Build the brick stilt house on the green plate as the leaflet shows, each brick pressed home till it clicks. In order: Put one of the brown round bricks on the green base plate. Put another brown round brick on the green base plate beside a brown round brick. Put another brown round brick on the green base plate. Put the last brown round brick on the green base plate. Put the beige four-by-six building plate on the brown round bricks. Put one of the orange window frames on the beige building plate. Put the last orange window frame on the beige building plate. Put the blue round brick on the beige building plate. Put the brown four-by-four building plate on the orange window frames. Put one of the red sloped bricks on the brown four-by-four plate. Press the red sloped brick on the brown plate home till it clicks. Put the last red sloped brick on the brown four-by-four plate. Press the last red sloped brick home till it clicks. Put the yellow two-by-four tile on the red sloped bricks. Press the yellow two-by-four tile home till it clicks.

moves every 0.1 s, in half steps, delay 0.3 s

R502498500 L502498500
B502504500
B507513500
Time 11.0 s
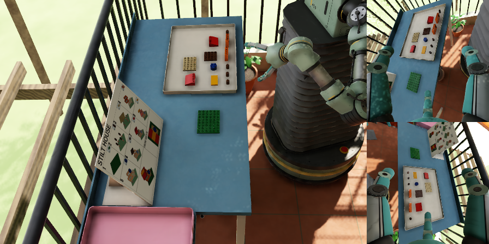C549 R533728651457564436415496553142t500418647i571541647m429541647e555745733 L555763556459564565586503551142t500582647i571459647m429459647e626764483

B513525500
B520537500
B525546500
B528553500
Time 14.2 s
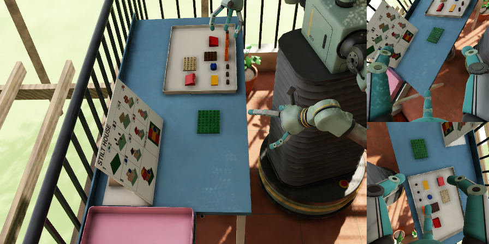C549 R521759597468587463429504571091t500441646i544525647m456525647e538748676 L551763473440564548564502577142t500582647i571459647m429459647e646754426

R508636489528524467500t500511500i490494500m510494500e484526470 L534496456500482500500
R505640491528526467500t500512500i490494500m510494500e484530466 L519496476
R506638489526524469500t500512500i490494500m510494500e485538460
R505630491524524471500t500512500i490494500m509494500e485536458
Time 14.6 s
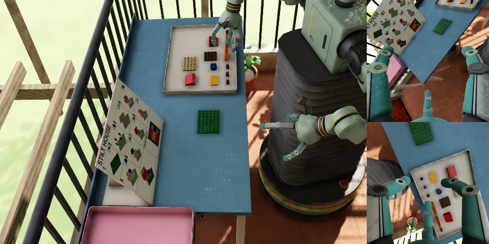C549 R522781595482597482442505581062t500454646i531518647m469518647e535753670 L559763459433564538550502586142t500582647i571459647m429459647e655767431

R505612493519518478500t500512500i495497500m505497500 L502498502
R504592497512512487500t500512500i496498500m504498500 L502498502
R504570501t500501500i497499499m503499499
R502552500t500508497i486492494m514492494
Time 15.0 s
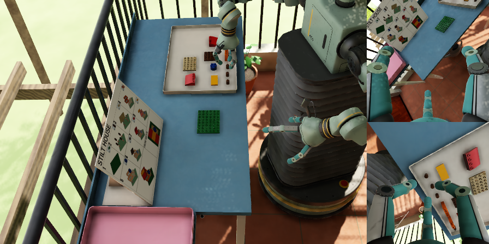C549 R523801594496600496452502588038t500467647i521512647m479512647e533758665 L560763458432564536549502587142t500582647i571459647m429459647e656768431

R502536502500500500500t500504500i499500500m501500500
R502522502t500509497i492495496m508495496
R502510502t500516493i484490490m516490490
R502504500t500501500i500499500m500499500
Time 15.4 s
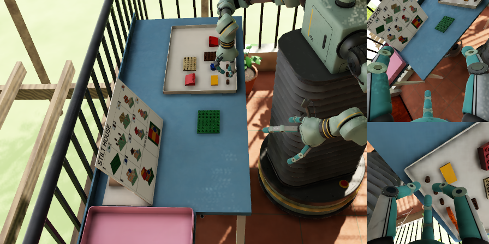C549 R523813594500600500456500590021t500476645i513508644m487508644e533763663 L560763458432564536549502587142t500582647i571459647m429459647e656768431

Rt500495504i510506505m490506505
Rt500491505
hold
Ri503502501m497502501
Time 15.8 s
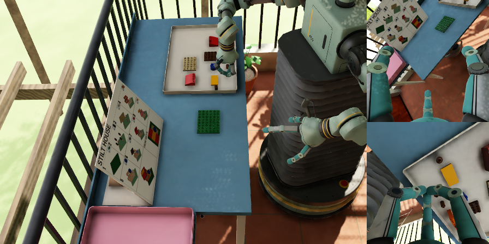C549 R523815594500600500456500590011t500483644i511505643m489505643e534765663 L560763458432564536549502587142t500582647i571459647m429459647e656768431

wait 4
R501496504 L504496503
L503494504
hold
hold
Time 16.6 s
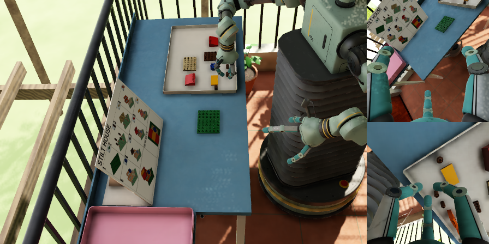C549 R523815594500600500456500590026t500479646i518511647m482510647e534765663 L560763458432564536549502587142t500582647i571459647m429459647e656768431

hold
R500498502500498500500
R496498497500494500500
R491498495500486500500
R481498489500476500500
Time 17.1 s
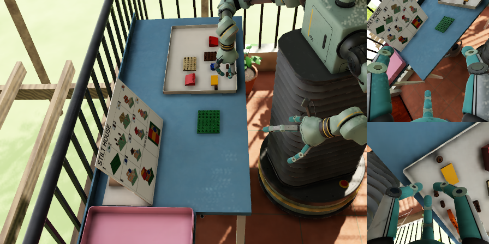C549 R523815594500600500456500590026t500479646i518511647m482510647e534765663 L560763458432564536549502587142t500582647i571459647m429459647e656767431

R476498485500468500500
R470500482500464500500
R468500480500460500500
R466500481500460500500
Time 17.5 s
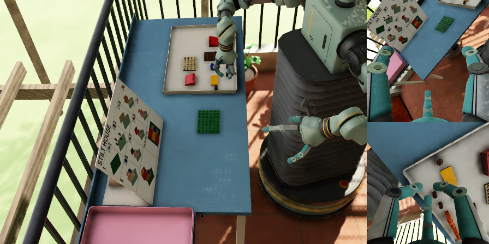C549 R521815593500600500448500585026t500479646i518511647m482510647e533763661 L560763458432564536549502587142t500582647i571459647m429459647e656767431

R466500479500458500500
R466498481500460500500
R470498482500462500500
R476498487500470500500e490496481
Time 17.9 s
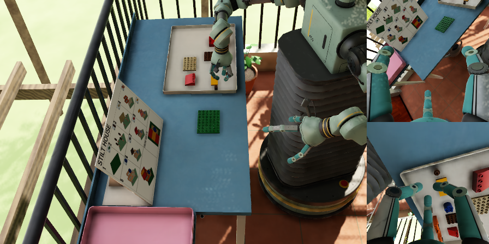C549 R516816589500600500430500572026t500479646i518511647m482510647e530761657 L560763458432564536549502587142t500582647i571459647m429459647e656767431

R483500490500478502500
R491498495500486502500
hold
R498498502
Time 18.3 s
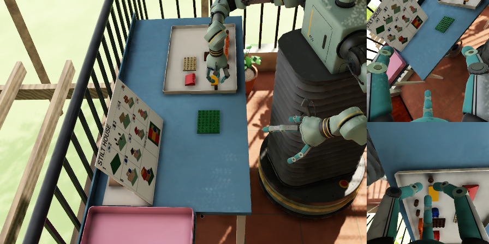C549 R511816586500600501417500556026t500479646i518511647m482511647e528759654 L560763458432564536549502587142t500582647i571459647m429459647e656767431

R500498502
hold
hold
R500514502498500500500
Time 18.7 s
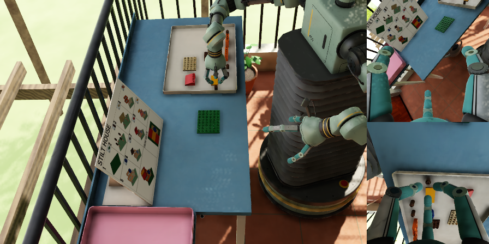C549 R510816585500600501415499552026t500479646i518511647m482510647e528759653 L560763458432564536549502587142t500582647i571459647m429459647e656767431

R500528502
R500540502498500498500
R500538502
R500536500
R502532502
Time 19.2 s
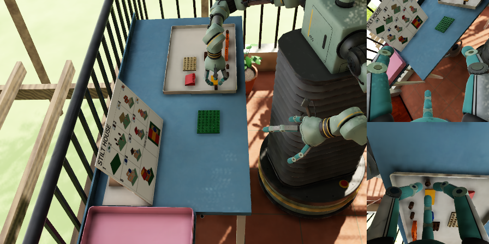C549 R509820585500600500415500552026t500479646i518511647m482511647e528761653 L560763458432564536549502587142t500582647i571459647m429459647e656767431

R502522502
hold
hold
hold
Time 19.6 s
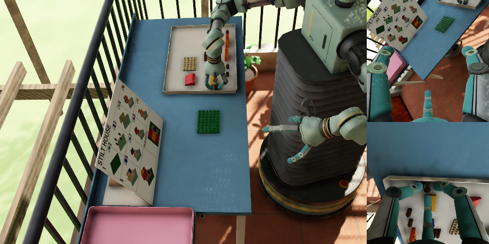C549 R509825585501600500415501552026t500479646i518511647m482510647e529765653 L560763458432564536549502587142t500582647i571459647m429459647e656767431

hold
Rt500505500i496497500m505497500
hold
Rt500505500i495497500
Rt500505500i495497500m505497500
Rt500505500i495498500m505497500
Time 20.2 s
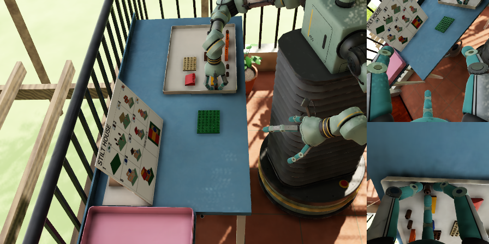C549 R509826585501600500415501552022t500481647i517510647m484509647e529765653 L560763458432564536549502587142t500582647i571459647m429459647e656767431

Rt500505500i495497500m505497500
Rt500503498i495497497m505497497
Rt500509495i487493492m513493492
Rt500515491i481489486m520489486
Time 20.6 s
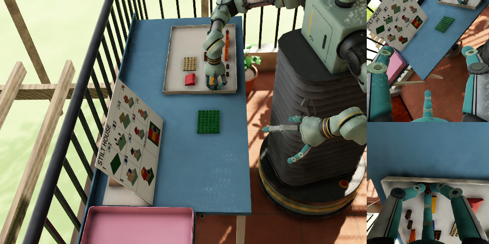C549 R509826585501600500415501552013t500486647i512507647m488507648e529765653 L560763458432564536549502587142t500582647i571459647m429459647e656767431

Rt500516491i480489486m520488486
Ri481489487
hold
hold
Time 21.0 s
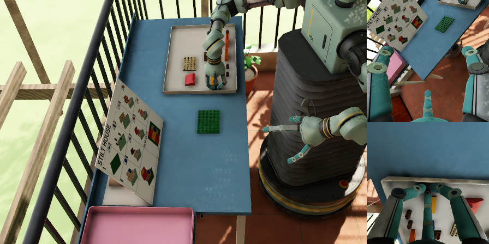C549 R509826585501600500415501552010t500487646i511506646m489507647e529765653 L560763458432564536549502587142t500582647i571459647m429459647e656767431

R502480502
R500460498
R496432485
R490418466
R483430433e467464431
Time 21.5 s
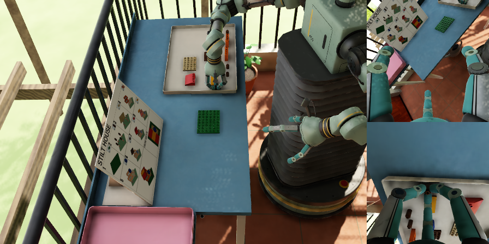C549 R509824585501600500415501552010t500487646i511506646m489506646e529764653 L560763458432564536549502587142t500582647i571459647m429459647e656767431

R475454402e466480403
R469478381e469494379
R464488372
R465494370
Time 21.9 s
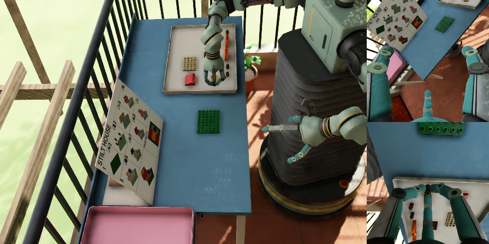C549 R507813578501600500415501552010t500487646i511506646m489506646e526758648 L560763458432564536549502587142t500582647i571459647m429459647e656767431

R465496370 L504496503
R466498371
R466500375
R469504385
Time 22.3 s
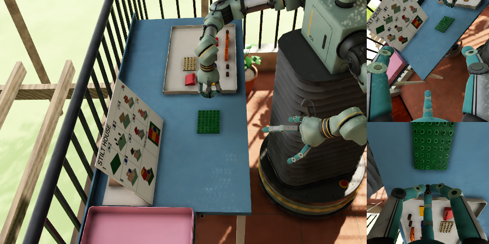C549 R500812554501600500415501552010t500487646i511506646m489506646e520756622 L560763458432564536549502587142t500582647i571459647m429459647e656767431

R475514402e526504376
R481528429
R490540456
R495544479
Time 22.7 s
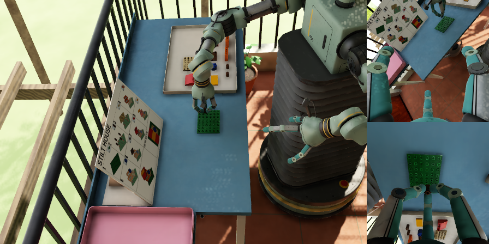C549 R495813534501600500415501552010t500487646i511506646m489506646e522754599 L560763458432564536549502587142t500582647i571459647m429459647e656767431

R499542492498500502500
R500528498
hold
hold
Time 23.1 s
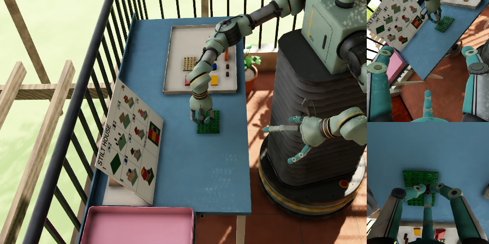C549 R493819528501600500415501552010t500487646i511506646m489506646e525756592 L560763458432564536549502587142t500582647i571459647m429459647e656767431

hold
hold
hold
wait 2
R500502502
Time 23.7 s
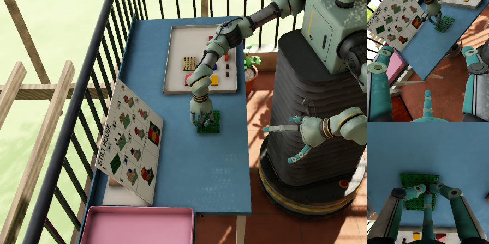C549 R493822528501600499415501552010t500487646i511506646m489506646e526759591 L560763458432564536549502587142t500582647i571459647m429459647e656767431

R500508502
R498512502
R498512502
R500510502
R502506502
hold
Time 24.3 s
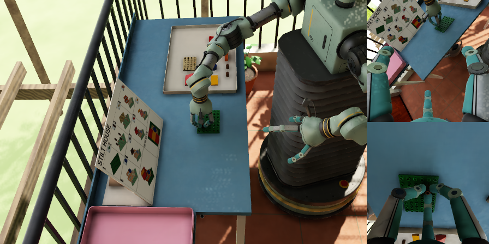C549 R492824528501600499415501552010t500487646i511506646m489506646e527760590 L560763458432564536549502587142t500582647i571459647m429459647e656767431

hold
Ri482489488m519488487
R502500502
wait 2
R502502502
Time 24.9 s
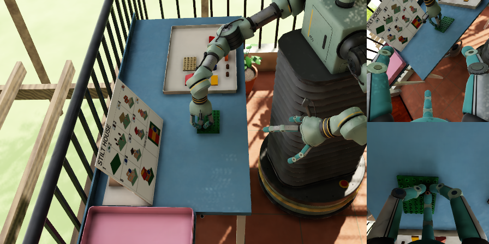C549 R492825528500600499415501552010t500487646i511506646m489506646e527760590 L560763458432564536549502587142t500582647i571459647m429459647e656767431

R502506502
R502508502
R501510504
hold
hold
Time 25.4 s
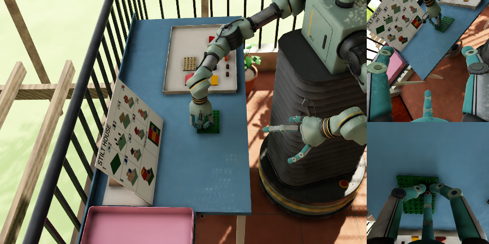C549 R492825528501600499415501552010t500487646i511506646m489506646e527761589 L560763458432564536549502587142t500582647i571459647m429459647e656767431

R502502502
R502500502e499490492
hold
hold
hold
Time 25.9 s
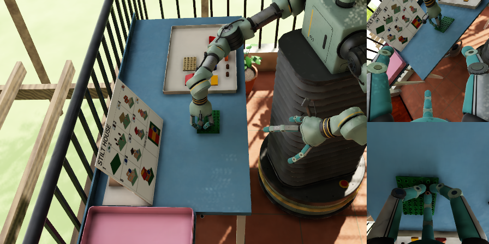C549 R492826528501600499415501552010t500487646i511506646m489506646e527760589 L560763458432564536549502587142t500582647i571459647m429459647e656767431

R503500504500500500500
hold
hold
hold
Rt500508496i491494495m510493494
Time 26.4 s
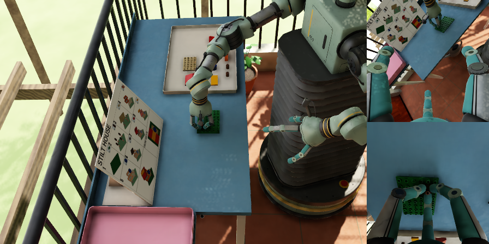C549 R492826528501600499415501552010t500487646i511506646m489506646e527759590 L560763458432564536549502587142t500582647i571459647m429459647e656767431

Rt500501500i499500500m501500500
R502500502t500499500i501501500m499501500
Rt500497500i502501500m498501500
Rt500496499i503501499m497501499
Rt500494500i505503500m494503500
R502496502500500500500i505503500
hold
Rm499501500
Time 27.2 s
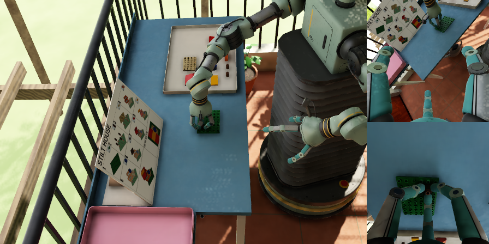C549 R492826528501600499415501552017t500483646i514508646m486508646e527759589 L560763458432564536549502587142t500582647i571459647m429459647e656767431

hold
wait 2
R501486504
R503468504
R508444519500502500500
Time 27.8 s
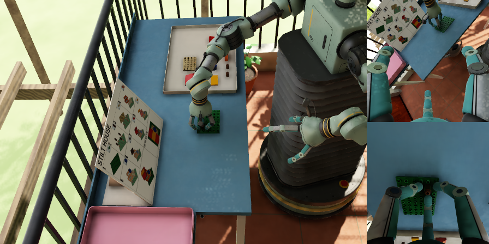C549 R492826528501600500415501552026t500479646i519510646m482511647e527759589 L560763458432564536549502587142t500582647i571459647m429459647e656767431

R517424541500504500500
R529426574500508500500
R543444604500510500500
R552468628500512500500e479504643
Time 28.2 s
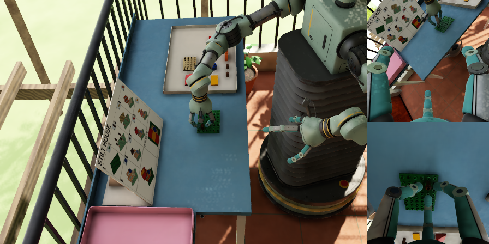C549 R493821529501600500415501552026t500479646i519510646m482511647e526757591 L560763458432564536549502587142t500582647i571459647m429459647e656767431

R555480636500512500500e491512648
R557486638500512498500e501516643
R557488638500512498500
R557488638502514498500
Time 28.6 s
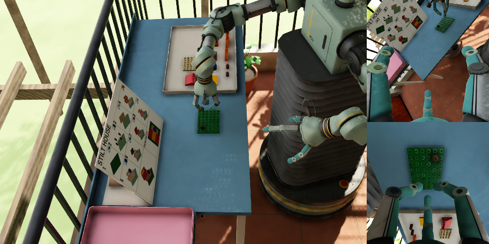C549 R500812548500600499418500558026t500479646i519510646m482511647e520754617 L560763458432564536549502587142t500582647i571459647m429459647e656767431

R557488638502514500500
R557488638500514500500
R557488638500512500500
R557488638500512498500e554496630
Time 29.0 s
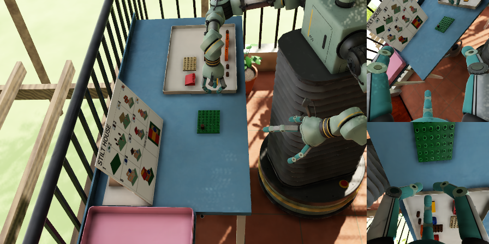C549 R509810571500600500423500564026t500479646i519510646m482511647e522755640 L560763458432564536549502587142t500582647i571459647m429459647e656768431

R555488636500512498500e562496625
R550498624502512498500
R539514600502510500500
R527530568
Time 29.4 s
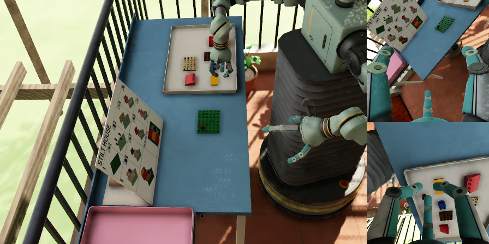C549 R518808593500600499428500569026t500479646i519510646m482511647e531754663 L560763458432564536549502587142t500582647i571459647m429459647e656768431

R515538536
R508534515
R503524504
R502514502
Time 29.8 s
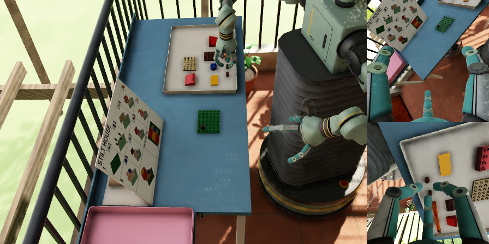C549 R524812607500600500431500572026t500479646i519510646m482511647e539755675 L560763458432564536549502587142t500582647i571459647m429459647e656768431

hold
hold
hold
hold
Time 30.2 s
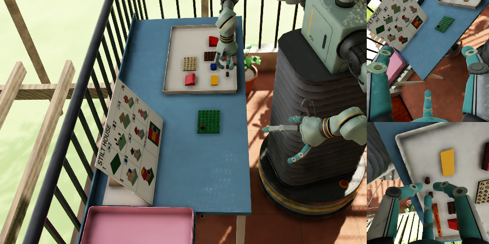C549 R524816607500600500431500572026t500479646i519510646m482511647e540757676 L560763458432564536549502587142t500582647i571459647m429459647e656767431

R502514498
R503530496498502500500
R502542498
R502542500
R502538500500500500500
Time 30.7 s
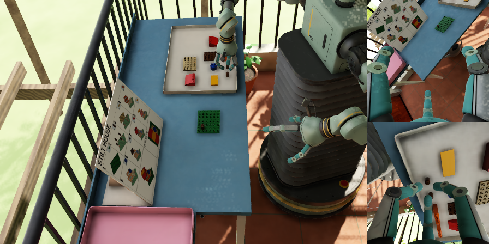C549 R524818607500600500431500572026t500479646i519510646m482511647e540758675 L560763458432564536549502587142t500582647i571459647m429459647e656767431

R502532500
R502520500
R500510500
R500502502
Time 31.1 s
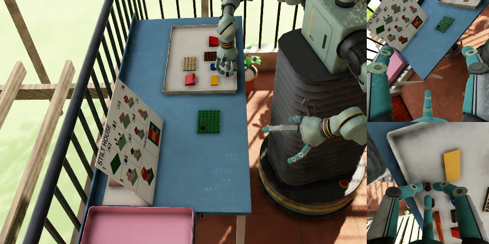C549 R524825607500600500431500573026t500479646i519510646m482511647e541762675 L560763458432564536549502587142t500582647i571459647m429459647e656767431

hold
hold
Rt500504500i496498500m503498500
Rm504497500
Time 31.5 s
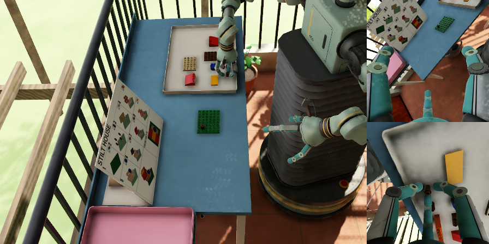C549 R524826607500600500431500573026t500479646i519510646m482511647e541763675 L560763458432564536549502587142t500582647i571459647m429459647e656767431

Rt500505500i496498500
Rt500505500i496498500m504497500
Rt500504500i496498500m504498500
Rt500505500i496498500m505498500
Rt500501500i499500500m501500500
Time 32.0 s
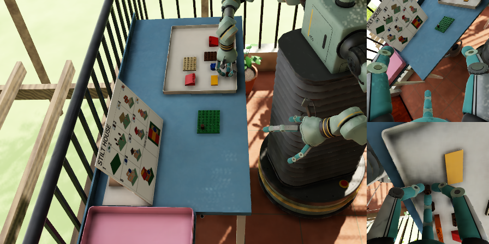C549 R524826607500600500431500573017t500484646i514508647m486508647e541763675 L560763458432564536549502587142t500582647i571459647m429459647e656767431

Rt500506497i492495495m508495495
Rt500511493i485491490m515491490
Rt500516491i480488486m520488486
Ri481489488
Rt500514492
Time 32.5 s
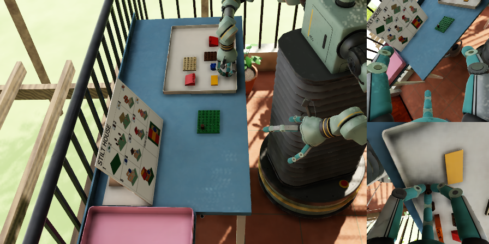C549 R524826607500600500431500573012t500487646i512507646m488507647e541762675 L560763458432564536549502587142t500582647i571459647m429459647e656767431

R502498500m519490488
hold
hold
R502478502
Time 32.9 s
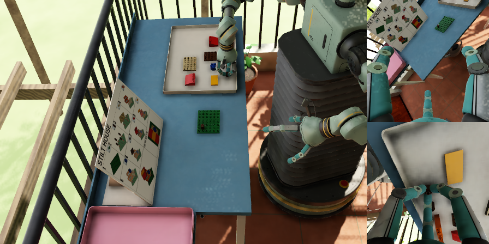C549 R524826607500600500431500573010t500488646i512506646m489506646e541763675 L560763458432564536549502587142t500582647i571459647m429459647e656767431

R500458498
R496430481
R492418457
R482430421
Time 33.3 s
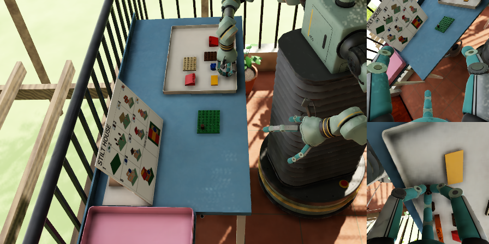C549 R524825607500600500431500572010t500488646i512507646m489506646e541761675 L560763458432564536549502587142t500582647i571459647m429459647e656767431

R474456392
R470480371e434510372
R470492363
R470496361
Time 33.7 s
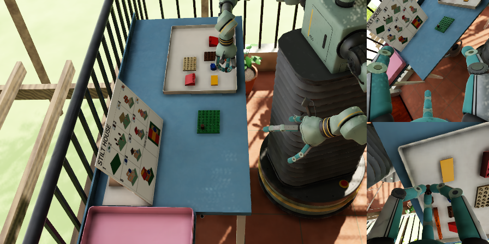C549 R522813599500600500431500572010t500488646i512507646m489506646e533757665 L560763458432564536549502587142t500582647i571459647m429459647e656767431

R470496363
R470498363
R468498363
R468498363500500502500e487496355
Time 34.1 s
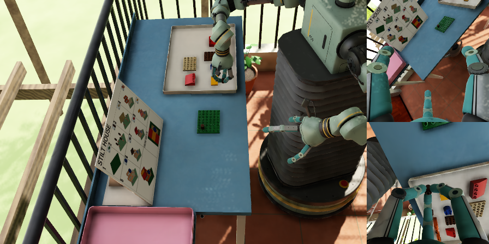C549 R516812576500600500431500573010t500488646i512507646m489506646e524758643 L560763458432564536549502587142t500582647i571459647m429459647e656768431

R468496363e497498354
R469496365
R471498369500500502500
R476508390
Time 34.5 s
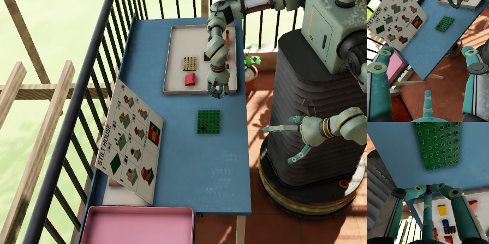C549 R511812556501600500431500573010t500488646i512507646m489506646e521757625 L560763458432564536549502587142t500582647i571459647m429459647e656767431

R481520415e519490400
R488532450
R493536477
R499528494
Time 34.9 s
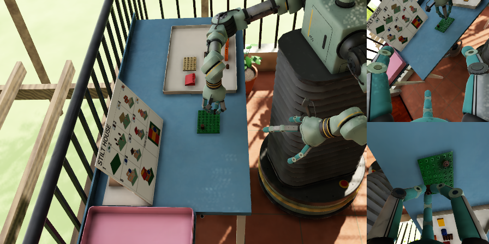C549 R506813532500600501431499573010t500488646i512507646m489506646e523755598 L560763458432564536549502587142t500582647i571459647m429459647e656767431

hold
hold
R502498502500500500500
hold
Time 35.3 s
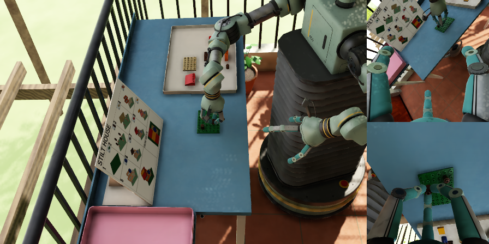C549 R504819527500600501431499573010t500488646i512507646m489506646e524757594 L560763458432564536549502587142t500582647i571459647m429459647e656767431

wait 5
R504508503
R503520504
R503528504
R501528504
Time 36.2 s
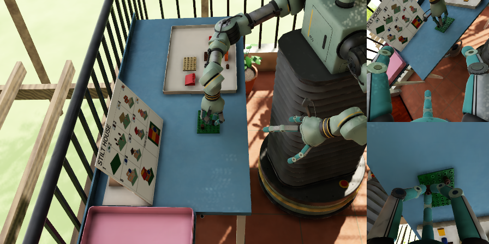C549 R504819527500600501431499573010t500488646i512507646m489506646e525757594 L560763458432564536549502587142t500582647i571459647m429459647e656767431

R502522502
R502516502
hold
hold
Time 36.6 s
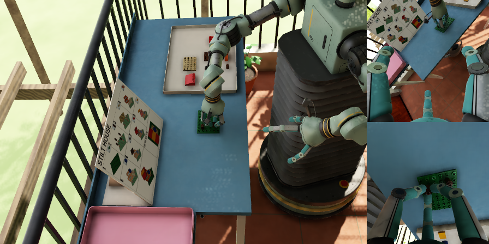C549 R505823527500600501431499573010t500488646i512507646m489506646e525760594 L560763458432564536549502587142t500582647i571459647m429459647e656767431

hold
R502502502
R502504502
R502508502
